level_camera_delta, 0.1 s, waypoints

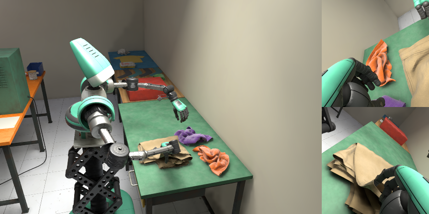R 31 932 1250, -6 97 22, -23 -23 95, 36, tips 13 7 124, 21 83 125, 5 33 87, -8 30 81, -19 33 79. L 140 819 1512, 13 99 3, -63 6 78, 22, tips 15 -28 124, 21 -65 125, 4 -65 125, -13 -66 122, -28 -68 109. Base. Camera 1841, 0 43 90, 100 -1 0

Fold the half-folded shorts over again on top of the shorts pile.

R503481487501500500501t500500500i500500500m500500500r500500501l502500498 L500500500500500500499t499500500i500500500m500499500r500500500l500500500 B500500500
